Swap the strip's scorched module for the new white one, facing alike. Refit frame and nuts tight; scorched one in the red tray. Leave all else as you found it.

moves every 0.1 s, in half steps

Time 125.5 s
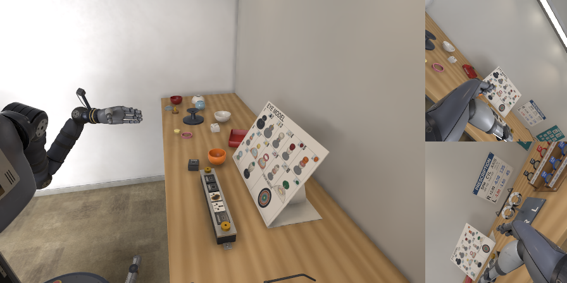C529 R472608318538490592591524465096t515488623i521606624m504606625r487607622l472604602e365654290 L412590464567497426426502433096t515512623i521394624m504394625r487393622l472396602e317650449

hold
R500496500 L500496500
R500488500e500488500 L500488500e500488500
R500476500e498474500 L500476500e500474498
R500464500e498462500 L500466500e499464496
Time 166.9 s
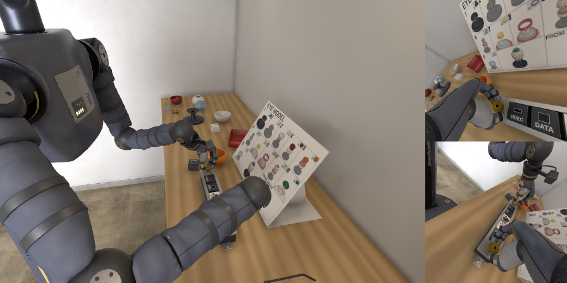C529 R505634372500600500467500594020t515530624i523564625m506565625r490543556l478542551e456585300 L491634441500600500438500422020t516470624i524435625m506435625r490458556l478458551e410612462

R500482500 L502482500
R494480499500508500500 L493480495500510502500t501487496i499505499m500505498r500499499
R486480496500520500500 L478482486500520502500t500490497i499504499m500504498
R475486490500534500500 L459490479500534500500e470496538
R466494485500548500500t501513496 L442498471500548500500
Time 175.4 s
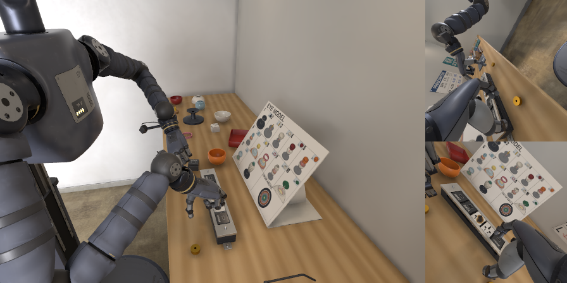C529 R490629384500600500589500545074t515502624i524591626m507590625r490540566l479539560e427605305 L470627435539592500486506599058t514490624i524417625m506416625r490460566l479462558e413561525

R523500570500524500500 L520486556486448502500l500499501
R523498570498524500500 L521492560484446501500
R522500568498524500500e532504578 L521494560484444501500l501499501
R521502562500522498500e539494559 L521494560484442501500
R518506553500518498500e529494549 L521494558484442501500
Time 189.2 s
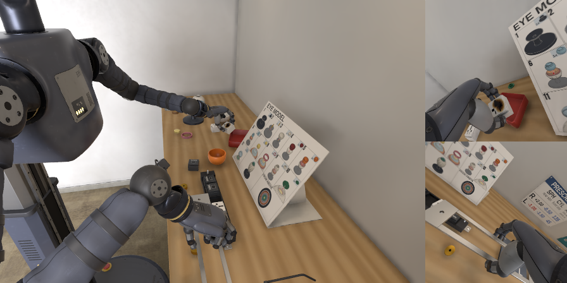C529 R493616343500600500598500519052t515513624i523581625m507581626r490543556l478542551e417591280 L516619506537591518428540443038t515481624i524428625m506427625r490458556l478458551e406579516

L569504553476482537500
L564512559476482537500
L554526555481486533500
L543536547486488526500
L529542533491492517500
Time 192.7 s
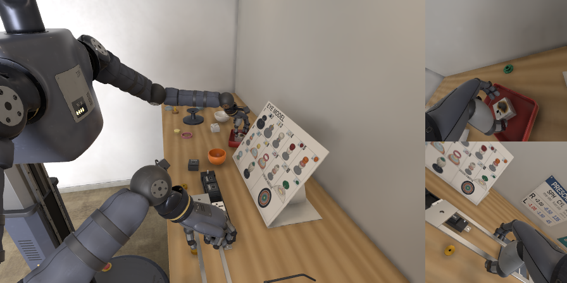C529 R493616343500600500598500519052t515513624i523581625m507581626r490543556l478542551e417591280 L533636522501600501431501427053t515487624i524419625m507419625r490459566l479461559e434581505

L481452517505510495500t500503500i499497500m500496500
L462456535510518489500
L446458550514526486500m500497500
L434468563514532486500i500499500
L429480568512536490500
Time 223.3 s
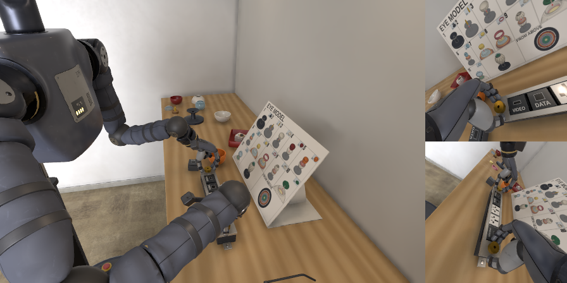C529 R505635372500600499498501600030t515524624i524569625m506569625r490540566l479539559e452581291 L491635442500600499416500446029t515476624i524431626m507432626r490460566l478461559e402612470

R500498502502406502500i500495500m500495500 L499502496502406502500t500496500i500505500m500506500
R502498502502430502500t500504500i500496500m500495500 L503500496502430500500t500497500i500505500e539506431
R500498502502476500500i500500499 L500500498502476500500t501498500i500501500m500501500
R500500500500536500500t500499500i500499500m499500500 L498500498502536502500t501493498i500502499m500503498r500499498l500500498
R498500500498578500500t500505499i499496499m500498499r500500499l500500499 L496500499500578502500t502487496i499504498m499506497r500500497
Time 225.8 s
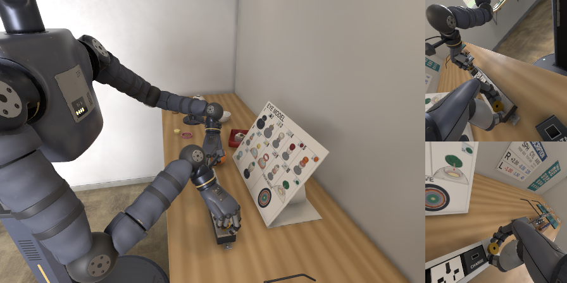C529 R505635372500600500580500440022t515526625i524564626m506563626r490542556l478541551e435608328 L491635442500600500508500600022t514472624i524435625m506435626r490458556l478458551e430583505

R502500500500424500500t500498500i500503500m500503500e499484413 L500500502502424500500t501503500i500498500m500498500e442506523
R502500500500400502500t500498500i500504500m500504500 L500500500500400500500t501504500i500497500m500497500
R498500500500392502500t500495500i500508500m500507500r500500502l500499501 L500500498500394498500i500497500m500497500e417534499
R498500500502390500500i500506500r500499504l501498503 L500500498500394498500t500502500i500497499m500498499
R498500500502390500500t500497500l500498505 L498500498500390500500m500498499r500500501e430562453
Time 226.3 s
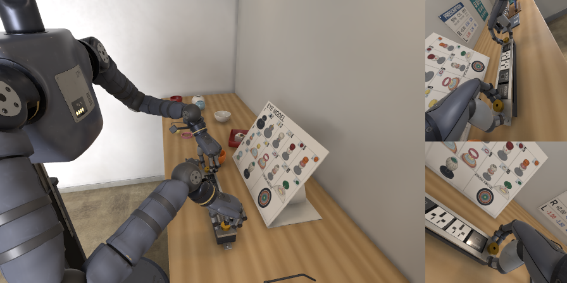C529 R505635372500600499596500528035t515521625i524572626m506571625r490541559l479540553e436600302 L491635442500600500426500567030t515475624i524430625m506430625r490458556l478458551e412589507

R500500500502390500500t500501500r500499506l500499503 L500498498500390500500t500502500i500498500m500498500r500502503l500501504
R500500500502396502500l500500502 L500500498500394498500r500502506l500501503
R500500500502400502500r500500504l501500502 L502500498502400498500t500502501l500502506
R500498500502404502500r500500502e556436478 L500500498502404500500
R502498498504406503500r500500502l500500502 L500500498502406500500r500500502l501501504
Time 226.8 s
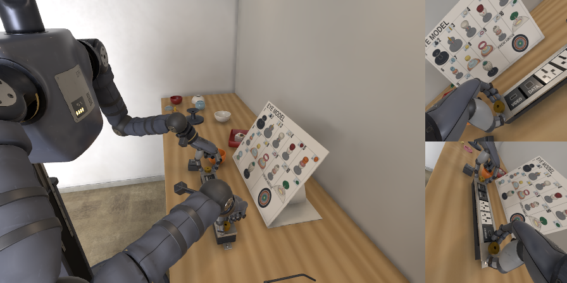C529 R505635372500600499534501594034t515522625i524572626m506571625r490540565l479539557e448582288 L491635442501600499402500479034t515478624i524429625m506429625r490460562l478461558e402607483

R502500498504404503500t500506500i500493500m501495500l500500503 L500502500502404500500t500495500i500505500m501505500r500500504
R500500502502398502500 L498502498502398502500t500494500l501500502e536526396
R500498502502406500500t500506500i500493500m500495500 L498500498502406502500i500505500m500505500l500500501
R502498502502430500500t500502499i500498499m500499499 L500500498502432500500t500498500i500502500m500502500e539506433
R500500502500476500500t500506498i499496498m500498498r500500499l500500499 L501500496502476500500t501495499m500502499l500500499
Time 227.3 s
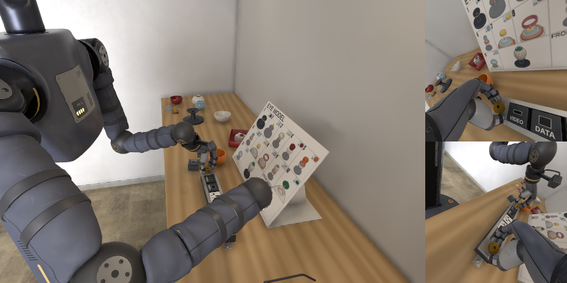C529 R505635372500600500460500592024t516527625i524566626m506566625r490540566l479539560e461577298 L491635442501600500443500418025t514475625i524434625m506434625r490460566l479461560e408614457

R500500500498536500500t500512496i499494498m500496498r500500497l501500497 L500500498502536502500t502489497i499503499m500504498r500500497l500500498
R498498500500578500500t501514496i499493498m500494498 L498500500500578502500t502483495i499506498m500506497l501500497
R498498502500592500500t501513496i499492498r500500497l501501497 L498498502500592500500t501483495i499506498r500500497
R500498502500592498500t503514496i499491498m499493498r500500497l501500498e447516461 L500498502500594500500t499483495i499507498m500507498r500500497l501499497
R502498502500592498500l500500498 L500498502500594500500t499484496r500500497
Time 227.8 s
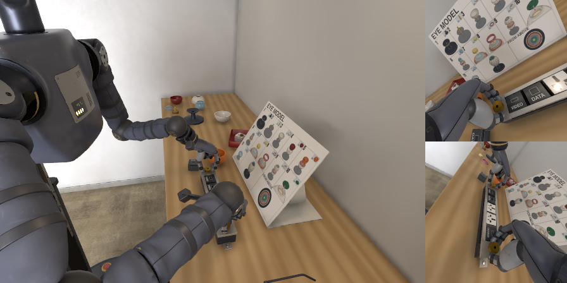C529 R505635372500600500530500595020t514530624i524565625m506565624r490540561l479540555e451580288 L491635441500600501403500475021t516472624i523436625m507436624r490460562l479460556e403610477

R502498500500590500500i498492498r500500497l500500498 L500498502498592500500r500500497l500500498
R500500502500592500500t503515496l500500498 L500498502498594502500r500500497l500500498
R502500502500598498500r500501497l500501498 L500498502498598502500
R502498500500602498500 L500498502498602500500t498485495r500499498l500499498
R502498500498604500500 L500498502498602500500e548430568
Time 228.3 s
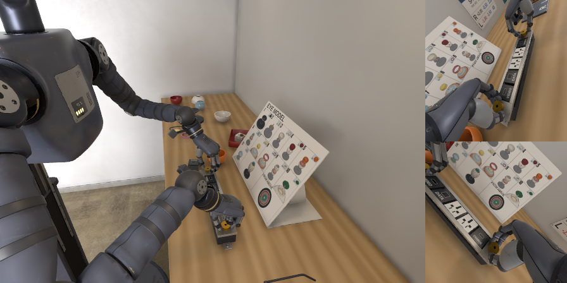C529 R505635372500600501593500537020t515529624i524564625m506564624r491541558l479540553e440592292 L491635441500600501420500560021t516471624i524435625m507435625r490460558l479460553e409593504

R504498501498604500500r499501498l500501498 L499498504498602500500
R504498501498604498500 L500498502498602500500m499508497r499499499l500499499
R502498500498602500500 L502498502498602502500e568480494
R502498498498600500500t503517495m500496498r500502499 L502498502498602502500
R502498500498592500500t502513496i499494498m500497498r500501500 L502498500498594500500t499489497i499506498m500507497r500499499
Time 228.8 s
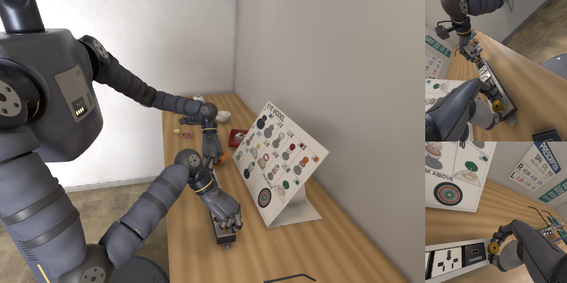C529 R505635372500600501585500447020t515528624i524564625m506563624r490542556l478541551e436606319 L491635442500600500499500600020t515470624i524435625m506434625r490459557l478459552e425584507

R502498500498548500500t501505499i500498500m500499500 L500498500498548500500t500496499i500502499m500503499
R502498500498492502500t500499500i500501500m500501500r500499500 L500498500500494500500t500501500i500499500m500499500r500501500
R502498498498440502500t501498500i500502500m500502500r500499500 L500498500502442500500t500502500i500498500m500498500r500501501
R500500498498406502500t501498500i500504500m500503500e502474395 L500500500500408500500t500503500i500497500m500497500
R498502498498392500500t500498500i500505500m500504500 L498500498498396500500t500504500i500496500m500496500e420526510
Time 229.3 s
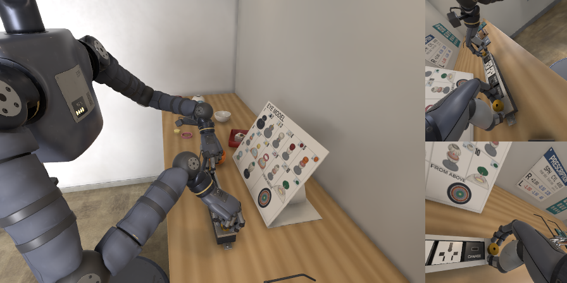C529 R505635372500600500598500480027t515525624i524567625m505566624r490542556l478541551e436605314 L491635442500600500465500594027t515473624i524431625m506431625r490459557l478459552e422584508

R498502500500390502500t500497500i500506500m500505501r500499502l500499503 L499498496500394500500e412560470
R498502500502388502500t500497500r500499506 L499500496500392500500t500503500r500500501l500501501e418574443
R500500500502388502500t500498500m501503501r500499505l500498506 L500500500500390500500t500503500m500499500r500500503l500500503
R500500498502394502500 L500500500500394500500r500501504l500501504
R500500500502400502500r500500502l500500503 L500500500502400500500l500501502
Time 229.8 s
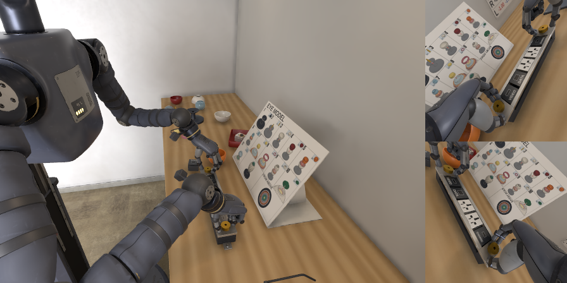C529 R505635372500600499571501571035t515522624i524572625m506571625r490540562l478539557e442588290 L491635442500600499402500522034t515477624i524429625m506428625r490460561l478459555e403601494

R500500500502404500500r500500502l501500502 L500500498502406500500i500499500r500499504l501502504
R502500498502408500500r500500502e552448494 L500500498502408500500r500499504l501501504
R503500496502410500500t500504500i500497500m500496500r500500503l501500502 L500502498502410502500t500498500i500502500m500503500r500500504
R502500498502404502500t500505500i500495500m500495500r500500503 L498504498502404502500t500496500i500504500m500505500e534522410
R500500500502398502500t500505500i500495500m500495500l500500501 L500502498502400502500l500500501e555510430
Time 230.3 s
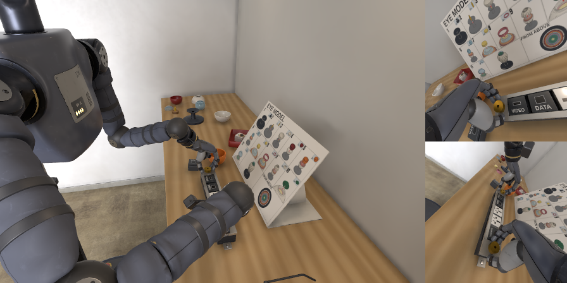C529 R505635372500600500491500600028t515525624i524568625m506568625r490540566l479539559e455577290 L491635442501600500421500439028t515475624i524431625m506432625r490460566l479461559e402613466

R502496502502414500500t500505500i500495500m500495500 L502500498502416500500t500497500i500504500m500505500
R500498502500444500500t500501500i500499500m500499500 L501500496502444502500t500502500i500503500m500504500e533504444
R500498500500500500500t500506499i499497499m500497499r500500499l500500499 L499500496502500502500i500504500
R500500500500556502500t501512496i499494498m500495497r500500497l500500497 L499500496500556502500t502496499i500499500m500500499
R498500500500586500500t501515496i499493498m500493497l501500497 L496500499500586502500t501489498i499502499m500503498r500500498l501500498
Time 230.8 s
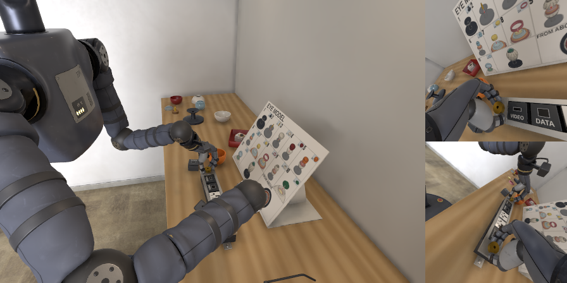C529 R505635372500600500486500599021t515529624i524566625m507565625r490540564l479539558e459576294 L492635442500600500424500435024t515475624i524435625m506436625r490460566l478461560e407613462

R498498500500594500500t501510497m500495498r500500497e447514451 L496500499500594502500t502483497i499505499m500506498r500500497
R500498500500592500500t502511497m499494498r500500497l501501498 L498500500500594500500t501484496i499506498m500507498l501500497
R500500500500590500500t503513496i499493498m499493497r500500497l500500498 L500500500498590500500i499507498r500500497
R500500502500588498500t503514496r500500497l500500498 L500500498498588502500t500485496i499508498m500507498r500500497l501500497
R500498502500592498500t503515496i499491498m500492498r500500497l500500498e457550516 L500500498498592502500r500500497
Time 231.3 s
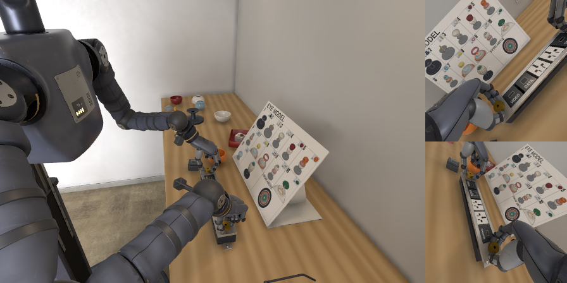C529 R505635372500600500564500577020t515529624i524565625m506564624r490540560l479539554e447581286 L491635442500600501401500514020t516471624i523435625m506437625r490460561l479461555e403603490

R502498502500598500500m500493498l500501498 L498500500498598502500m500508497r500500497l500500498
R502498500500602500500r500501498l500501498 L498500500498602502500r500499497l500500498
R502498500498604498500 L498502500498602500500e552434559
R502498500498604498500 L498500500498602500500r500499498l500499498
R502498500498602500500t502517495i498493498r499501498l500501499 L498500502498602502500
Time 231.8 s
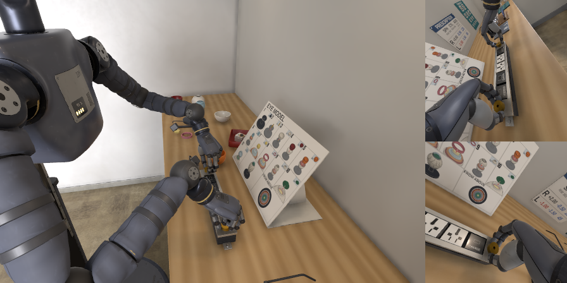C529 R505635372500600501600500494020t515528624i524564625m506563625r491541558l479541552e438599302 L492635442501600500453500588020t516471624i524435625m506437625r490459558l479460552e416586509

R502498500498602500500 L498502502500602502500e569486486
R502498500498600500500 L498500500500600502500t500486496r499499499l500499499
R500498500498586500500i499494498m500495498r500502499 L498500500500586502500
R500498500498550502500 L498500502500550502500
Re511498518 Lr500498499l500499499
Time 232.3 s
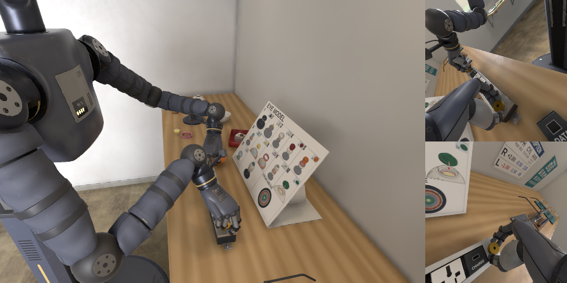C529 R505635372500600501573500432020t514528624i524564625m506563625r490543556l478542551e438607326 L492635442501600499518501598020t515470624i524435625m506436625r490458557l478459551e431583504

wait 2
L500500500500500500500
hold
Rt504518495
hold
L500500500500500500500
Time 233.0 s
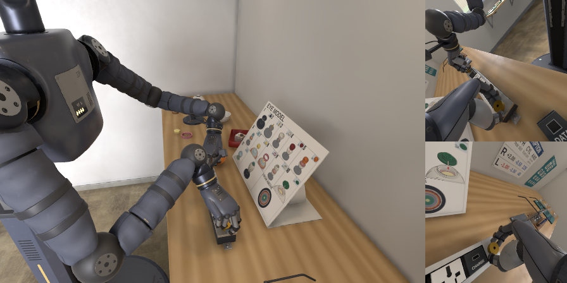C529 R505635372500600500573500432020t514528624i524564625m506563625r490543556l478542551e439606326 L492635441501600499518501598020t515471624i524435625m506436625r490457556l478458551e431584504

hold
hold
R502498500
Rt503515496m500495498 Lt501488497i499507498m499508497
R502498500500488500500t501506498i500498499m500498499 L498500500502488502500t500495499i500503499m500503499
R502498500500470500500t500499500i500501500m500501500 L498500502502472502500t500501500i500499500m500499500
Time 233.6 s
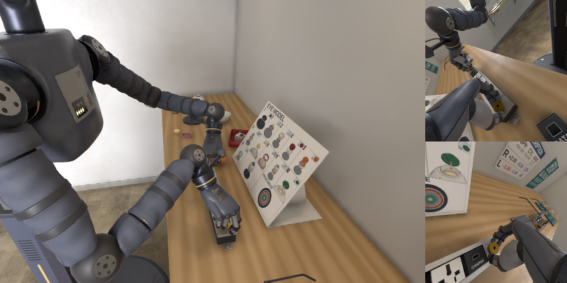C529 R505635372500600500577500437021t515527624i524564625m506563625r490543556l478542551e439606325 L492635441500600500512500599021t514471624i524435625m506436625r490457556l478458551e431584504

R502500500500438500500t500498500i500502500m500502500 L498502502502440500500t500502500i500498500m501498500
R502500500500408502500t500498500i500504500m500504500e500474399 L498502502502408500500t501503500i500497500m500497500
R498500500500392502500t499498500i500505500m500504500 L498500500500394500500t501504500i500496500m500497500e419520514
R498500498500390500500t499497499i500505500m500506500r500498504l500499502 L498498498498394498500t500504500i500495500m500495499r500502504l500501503e411556476
R498502500500390500500t500497500l501498505 L499498496500392498500t500503500r500501503e415572448
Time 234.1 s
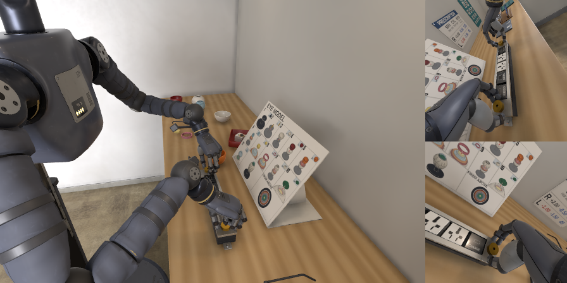C529 R505635372500600499598500518032t515523624i524570625m506569625r490542558l478541552e439598301 L491635442500600500433500574032t515476624i524429625m507430625r490458558l478459552e413589507

R498502500502388502500t500498500r500498507l500499504 L500500498500388498500i500499500m500497500r500502507l501502506
R498500500502392502500 L502498500500392498500t500501500r500500504l501501503
R500500500502400502500t500501500r500500504l500500502 L502500500500400498500r500500504l501502503
R500500500502406502500r500500502e550434475 L502500500502406500500r500500502l501501503
R502500498502410500500i500501500m500501500r500500502l500500502 L500500500502410500500r500500502
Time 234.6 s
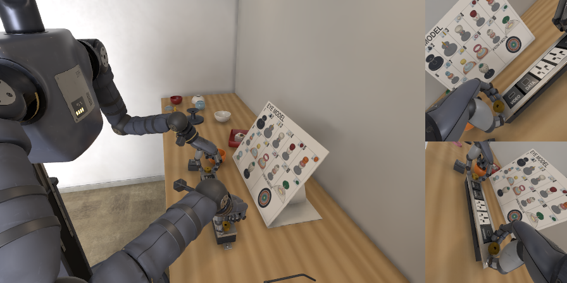C529 R505635372500600499544501590034t515522624i524571625m506571625r490541564l478540557e449580286 L491635442500600499400500490034t515477624i524429625m506428625r490459564l479461558e401607484

R502498498502412500500t500502500i500500501m500499500r500500502l501499503 L500498500502412500500t500499500i500501500m500502500r500501503l500500502
R500498500502408502500t500505500i500496500m500496500 L500500498502408500500t500496500i500505500m500505500r500501502e521530394
R500498500502404502500i500496500 L500500498502402500500e539518405
R502498502502412502500t500504500i500495500m500496500 L500500498502412500500i500505500m500505500
R502498502502434500500t500504500i500496500m500496500 L502498498502434500500t500497500i500504500m500505500
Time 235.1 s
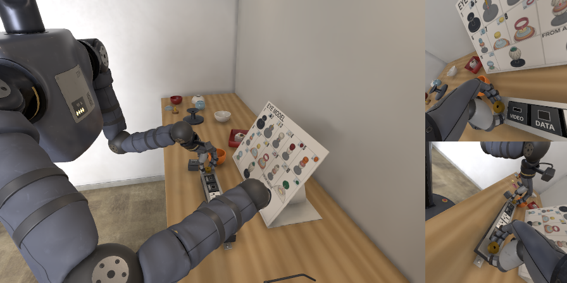C529 R505635372500600500465500594025t515527624i524567625m506567625r490541566l479539560e461575295 L491635442500600500439500421025t515474624i524434625m506434625r490460566l479461559e406614457

R500500500500482500500t500501500i500499500m501500500 L500498498502482500500i499501500m500501500
R498500500498542500500t501507498i499498499m500498499r500500499l500500499 L498498500500542500500t501491498i499503499m500503498r500500498l500499498
R498500500498578500500t501511497i499495499m500497499r500500497l500500497 L496500501500578500500t502485496i499506498m499505497r500500497l501500497
R498500502500588498500t501511497i499494498m500495498l501500497 L498498502500588500500l501499497
R500500502500588498500t502511497i499493498m500494498r500500497e454512460 L500498502500588500500t500486496i499506498m500506498r500500497l501499497
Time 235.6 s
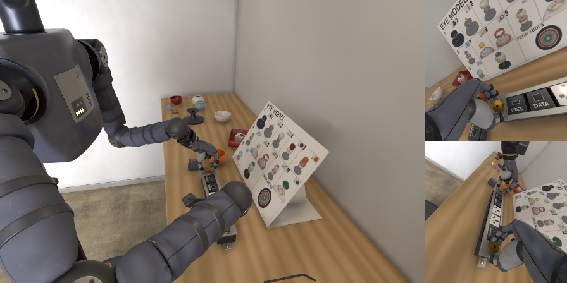C529 R505635372500600499513501599021t515530624i524566625m506565624r490541563l479539557e456575289 L491635442500600500409500458020t517471624i524436625m506436624r490460563l479461556e402612467

R500500500500586500500t502510498i499495499m500496499r500500497l501501497 L500498502500586500500t499487496i499507498r500500497
R500500500500584500500t502509498i499496499 L500498502498584500500t499485496i499508498m500506498l500500498
R500500502500586500500t501510497i499495499r500500497l500500498 L500498500498586500500t498486496r500500497l500500498
R500500502500592498500r500500497l500500498 L500498500498594500500
R502500500500600498500t502512496m500496498l500500498 L500498502498600500500r500499497l500499498
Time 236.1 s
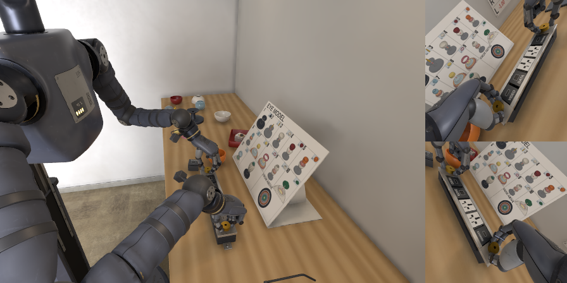C529 R505635372500600500581500558021t514529624i524566625m506565625r490540559l479540553e445584287 L491635441500600501408500538020t515471624i524436625m506436624r490460559l479460553e404601495

R504498501500604498500t503514496i499494498m499495498r500501497l500501498 L500498502498604500500
R504498501500608500500m499494498 L500498502498606502500e562436556
R504498501498608500500t502515496m500495498l500501499 L502498502498608502500m500507498r499499498l500499499
R504498501498608500500r499501499l500501499 L502498502498608500500
R502498500498604500500 L502498502498604500500
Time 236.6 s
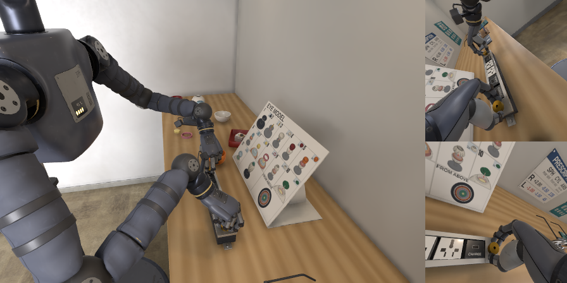C529 R505635372500600501594501465021t514529624i523565625m506564624r490542557l479541551e440601309 L491635442500600501480499598020t514470624i524436625m506435625r490458556l478458551e420586507

R502498500498596500500t502513496i499496499m500497499 L502498502498596502500t500488497i499507498m500506498r500499499
Rt501506499i500498500m500499500 Lt500495499i499503499m500503499r500499500
R502498500496498501500t501500500i500501500m500501500r501499500 L500498500500498500500t500501500i500499500m500499500r500500501
R502498498498446502500t501498500i500502500m500501500e505484440 L498498500500446500500t500502500i500498500m500498500r500501500
R500500498500410502500t501498500i500504500m500503500 L500500500500410500500t500503500i500497500m500497500e430510523
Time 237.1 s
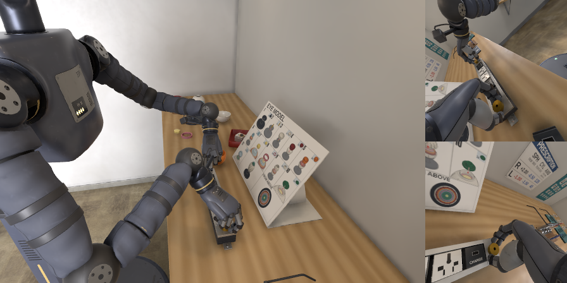C529 R505635372500600500591500459025t515525624i523566625m506565624r491541557l478541551e440604317 L491635442500600500486500599024t514472624i524433625m506433625r490458557l478458551e426585506

R500502498498392502500t500497500i500505500m500504500 L500500498500396500500t500504500i500496500m500497500e419522512
R498502498500390500500i500502500 L500500498500394500500m500497500e417542485
R498502500500390502500 L498500498500392500500t500503500i500497500r500500502l500501501
R498502500500388502500 L498500498500390498500l500502504e433568435
R500500498502392502500t500499500i500501500m500501500r500499502l500499501 L500500498502394498500t501502500r500501506l500501503
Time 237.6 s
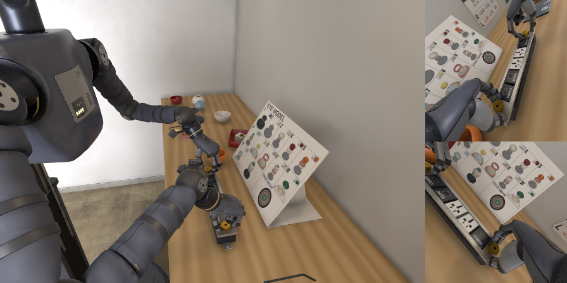C529 R505635372500600499583500555031t514523624i523569625m506569625r491541557l478541551e443589291 L491635442500600499409501541032t514476624i524429625m506429625r490459558l478460553e406596500

R500500498502402502500i500502501m500502501r499499506l500498505e544422454 L502500500502402500500m500499500r500501504l501501505
R502500498502408500500r499500505l500499504 L502498498502410500500l501501504
R503500496502412500500t501499500i500502500r500500504l500499503 L500502498502412500500t500501501r500500502l501501504
R502500498502414502500t501501500i500499500m500499500r500500505l501500505 L498502498502414500500i499501500m500501500r500500504l500501503
R502498498500410502500t501505500i500495500m500495500 L498502498502410502500t500496500i499505500m500505500l500500502e520530398
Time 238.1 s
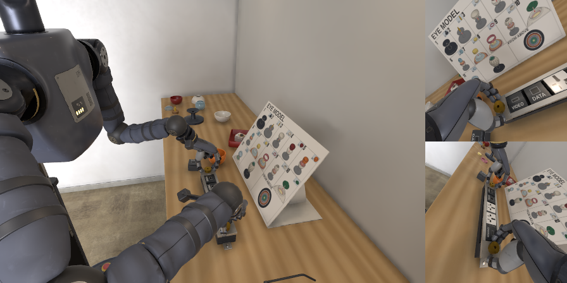C529 R505635372500600499515501599033t515523624i523571625m506570625r490540565l479539558e454574286 L491635442501600500408501460034t515478625i524429625m506429625r490460564l479461559e400611472

R502498500502402500500t500505500 L500502498502404502500t500494500i500505500e540518409
R502498502502410502500t500505500i500495500m500495500l500500501 L502500498502412502500i500505500m500505500
R502498502502432502500t500502500i500498500m500499500 L501500496502432502500t500499500i500504500m500504500
R500498500500476500500t500504499i500497499m500498499r500500499l500500499 L499500496500476500500t502496499i500501500m500501500
R498500500500536500500t501510497i499494498m500496498r500500497l500500497 L498500498500536500500t502490498i500503499m500502499r500500498l501500498
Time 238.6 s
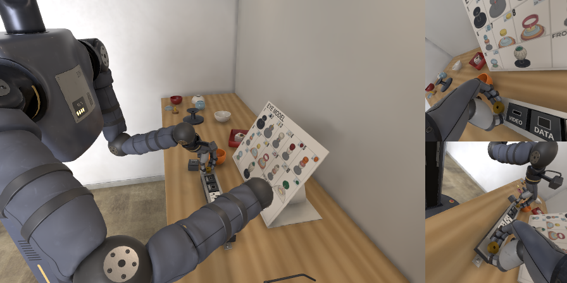C529 R505635372500600500464500593023t515528624i524566626m506565625r490540566l479539559e464573297 L492635442501600500440500420024t515474624i524436625m506435625r490460566l478461560e407614453

R498500500498578500500t501513496i499493497m500494497 L498500500500578502500t502484495i499505498m500505497r500500497l501500497
R498498500498592500500t502513497i499492498r500500497l501500497 L498498500500592502500t501484495
R498498500500594498500t503513496m499493498r500500497l501501498e443526461 L500498500500594500500t500483496i499507498m500507498r500500497l501500497
R500498500500592498500i499492498r500500497l501501498 L500498500500592500500t499485496i499508498r500500497
R500498500500588498500t503515496i499491498m500492498r500500497l500500498e451538490 L500498502500590500500l500500498
